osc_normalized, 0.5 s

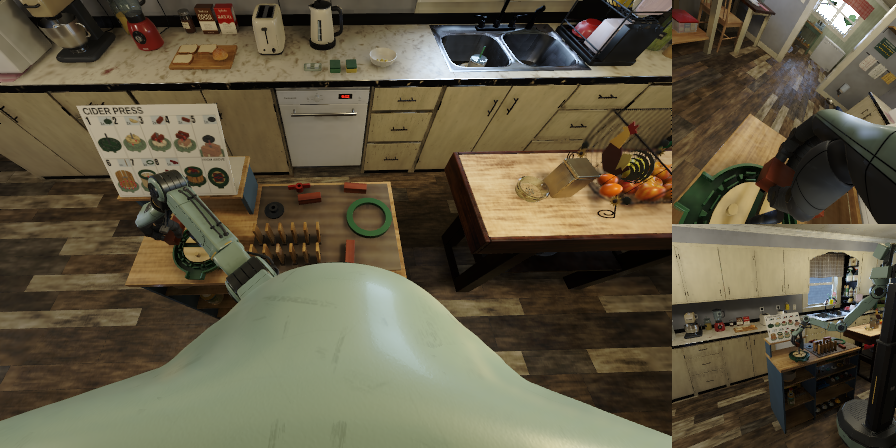R 463 561 1006, -1 -1 -100, -2 100 -1, 28, tips 19 33 148, 30 80 149, 9 80 149, -13 51 68. Base. Camera 96 3 1743, 50 1 -87, 3 -100 0

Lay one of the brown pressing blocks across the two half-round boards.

[-0.004, 0.020, -0.488, 0.000, -0.003, -0.012, 0.77, 0.000, 0.000, 0.000, 0.000, 0.000, 0.000, 0.000, 0.000, 0.000, 0.000, 0.000, 0.000, 0.000, 0.000, 0.000]
